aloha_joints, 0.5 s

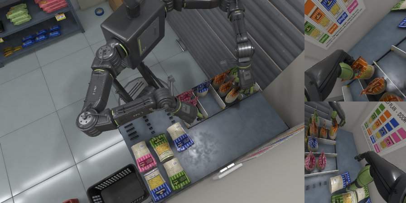R joints 100 62 -86 118 83 -67 30, 464 -200 245, 0 0 -100, 88 48 0, 96, tips 15 -9 124, 24 102 126, 6 102 126, -10 40 66, -22 39 59. L joints 92 36 -94 88 78 -53 23, 587 107 157, 0 0 -100, -84 55 0, 2, tips 19 -37 125, 21 -55 125, 4 -53 124, -13 -86 121, -27 -88 110. Torso joints 460. Base. Camera 565 -520 1170, -27 28 -92, 79 61 -4
[1.603, 0.635, -1.639, 1.529, 1.360, -0.917, 0.397, 0.02, 0.019, -0.037, 0.125, 0.021, -0.055, 0.125, 0.004, -0.053, 0.124, -0.013, -0.086, 0.121, -0.027, -0.088, 0.110, 1.751, 1.090, -1.500, 2.054, 1.443, -1.164, 0.526, 1.00, 0.015, -0.009, 0.124, 0.024, 0.102, 0.126, 0.006, 0.102, 0.126, -0.010, 0.040, 0.066, -0.022, 0.039, 0.059, 0.460, 0.000, 0.000, 0.000]

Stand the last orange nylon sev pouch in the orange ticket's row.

[1.547, 0.643, -1.671, 1.542, 1.295, -0.855, 0.432, 0.00, 0.019, -0.041, 0.124, 0.021, -0.052, 0.124, 0.004, -0.052, 0.123, -0.013, -0.086, 0.121, -0.027, -0.088, 0.110, 1.745, 1.092, -1.504, 2.058, 1.436, -1.158, 0.529, 0.99, 0.015, -0.009, 0.125, 0.024, 0.102, 0.126, 0.006, 0.102, 0.126, -0.010, 0.040, 0.066, -0.021, 0.039, 0.059, 0.463, 0.000, 0.000, 0.000]
